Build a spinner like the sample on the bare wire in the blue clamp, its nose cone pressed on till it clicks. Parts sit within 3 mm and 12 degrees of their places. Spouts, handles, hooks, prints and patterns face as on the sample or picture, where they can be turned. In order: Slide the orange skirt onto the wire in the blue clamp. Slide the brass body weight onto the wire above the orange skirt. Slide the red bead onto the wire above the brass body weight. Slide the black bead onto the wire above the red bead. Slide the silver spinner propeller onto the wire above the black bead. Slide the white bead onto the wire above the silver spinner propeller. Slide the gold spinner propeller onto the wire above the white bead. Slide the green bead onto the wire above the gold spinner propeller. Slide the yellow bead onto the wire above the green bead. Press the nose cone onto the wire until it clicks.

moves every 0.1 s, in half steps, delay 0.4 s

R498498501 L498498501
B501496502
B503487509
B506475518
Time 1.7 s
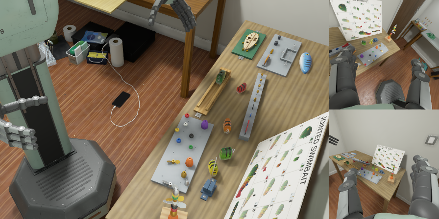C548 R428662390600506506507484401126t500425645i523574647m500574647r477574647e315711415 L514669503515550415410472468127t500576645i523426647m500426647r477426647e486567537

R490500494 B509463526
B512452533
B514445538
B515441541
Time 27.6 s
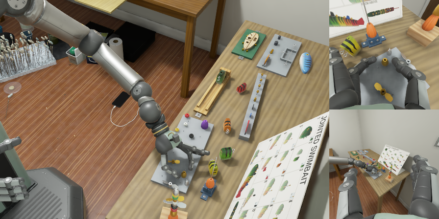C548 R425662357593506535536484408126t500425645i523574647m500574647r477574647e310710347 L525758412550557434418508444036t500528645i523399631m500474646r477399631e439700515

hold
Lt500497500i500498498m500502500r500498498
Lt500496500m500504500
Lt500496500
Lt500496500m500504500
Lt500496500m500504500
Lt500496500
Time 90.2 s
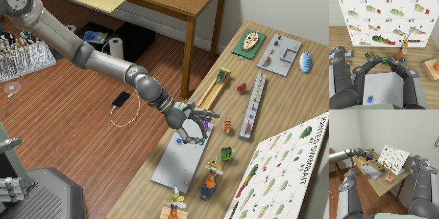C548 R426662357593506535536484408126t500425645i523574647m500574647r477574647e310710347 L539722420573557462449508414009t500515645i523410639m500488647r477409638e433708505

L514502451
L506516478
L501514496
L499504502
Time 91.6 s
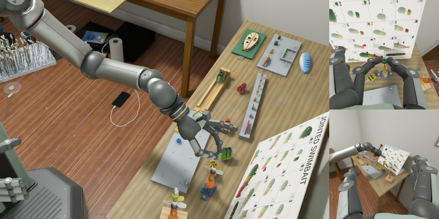C548 R425662357593506535536484408126t500425645i523574647m500574647r477574647e310710347 L546711399569557456442508419009t500515645i523410639m500488647r477410638e446702486

L498528501
L498532501e498500509
L498528501
L499518502
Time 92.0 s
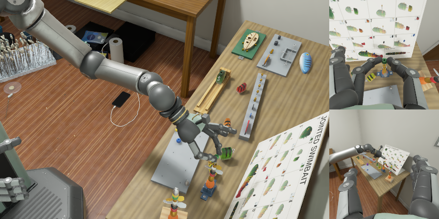C548 R425662357593506535536484408126t500425645i523574647m500574647r477574647e310710347 L546714399569557456442508419009t500515645i523410639m500488647r477410638e445703487

L496510501
hold
L498498501
hold
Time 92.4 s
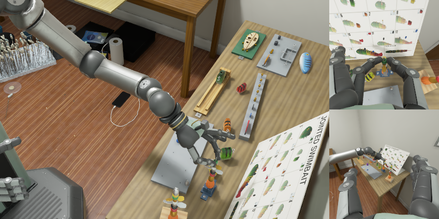C548 R425662357593506535536484408126t500425645i523574647m500574647r477574647e310710347 L546721399569557456442508419010t500515645i523410639m500488647r477410638e444703488

Lt500498499m500505498
Lt500499500m500502500
Lt500501500m500499500
hold
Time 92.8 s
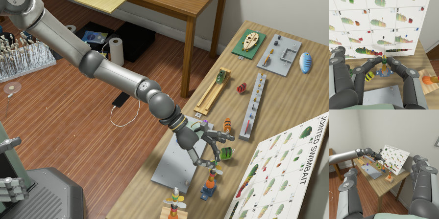C548 R425662357593506535536484408126t500425645i523574647m500574647r477574647e310710347 L546722399569557456442508419010t500515645i523410639m500488647r477410638e444704489

Lt500501500m500499500
Lt500501500m500499500
Lt500503500m500497500
Lt500507500i500496497m500493500r500496497
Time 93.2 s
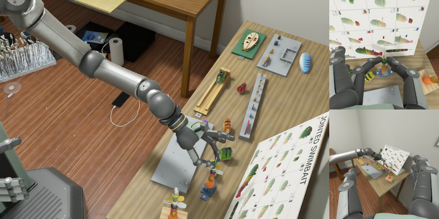C548 R425662357593506535536484408126t500425645i523574647m500574647r477574647e310710347 L546722399569557456442508419011t500516645i523410639m500487647r477410638e444704489

Lt500507500i500492494m500492500r500492495
Li500490493r500491493
Li500492494m500497499r500493494
Li500495496r500495496
